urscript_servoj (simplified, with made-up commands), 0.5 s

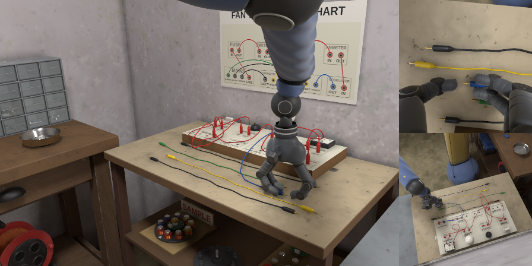R joints 64 57 -89 80 -67 -12 26, 739 -556 5, 1 -3 -100, 10 99 -3, 30, tips 0 -27 159, 15 25 160, -15 26 160. Torso joints 919. Base. Camera -93 -909 496, 75 58 -32, 60 -80 -4
servoj([1.1146, 1.0026, -1.5468, 1.3997, -1.1732, -0.2134, 0.4550])
rq_move(205)
set_thumb([0.000, -0.027, 0.159])
set_index([0.015, 0.025, 0.160])
set_middle([-0.015, 0.026, 0.160])
set_torso([0.919])
set_base([0.000, 0.000, 0.0000])

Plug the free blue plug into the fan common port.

servoj([1.1020, 1.0321, -1.5421, 1.4538, -1.1702, -0.2279, 0.4760])
set_middle([-0.015, 0.025, 0.160])
